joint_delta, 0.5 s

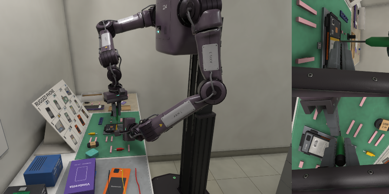R joints 77 15 -114 96 -64 -15 -115, 368 -23 154, 0 0 -100, 96 28 0, 14. L joints -7 16 -25 71 -47 13 -118, 355 -26 71, 30 -90 -31, -12 -36 92, 1. Torso joints 935. Base. Camera 504 862 562, -30 -89 -34, -95 32 0

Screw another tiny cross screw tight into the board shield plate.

R513499526504469511562486 L497502496505509502484503
